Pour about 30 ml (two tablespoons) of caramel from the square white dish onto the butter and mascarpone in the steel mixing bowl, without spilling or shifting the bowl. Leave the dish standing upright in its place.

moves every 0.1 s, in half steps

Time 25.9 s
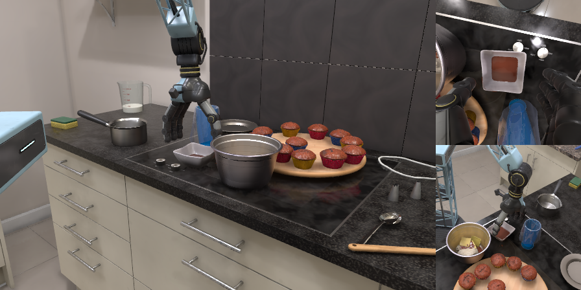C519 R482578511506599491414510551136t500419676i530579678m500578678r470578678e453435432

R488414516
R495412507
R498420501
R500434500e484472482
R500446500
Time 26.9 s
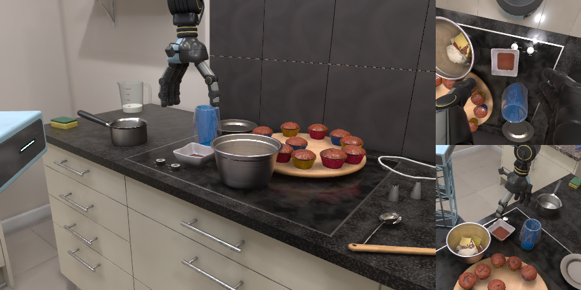C519 R480551513506599490414510551135t500419676i530579678m500578678r470578678e447423424

hold
hold
hold
hold
hold
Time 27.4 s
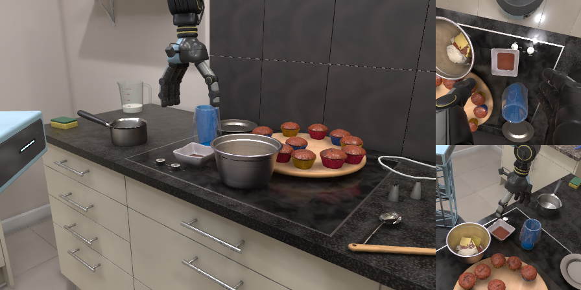C519 R480551513506599490414510551135t500419676i530579678m500578678r470578678e447423424

hold
hold
hold
hold
hold
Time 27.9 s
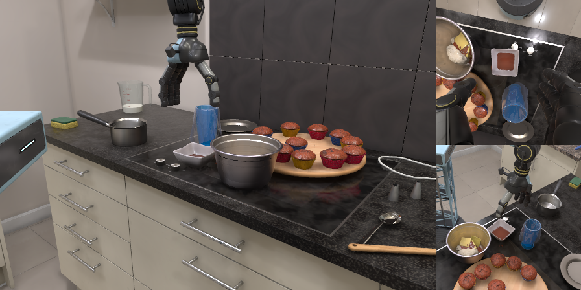C519 R480551513506599490414510551135t500419676i530579678m500578678r470578678e447424424

hold
hold
hold
hold
hold
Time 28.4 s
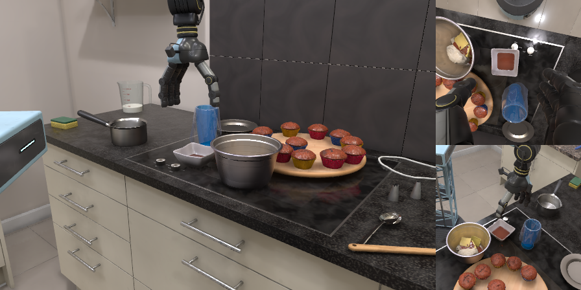C519 R480551513506599490414510551135t500419676i530579678m500578678r470578678e447423424

done
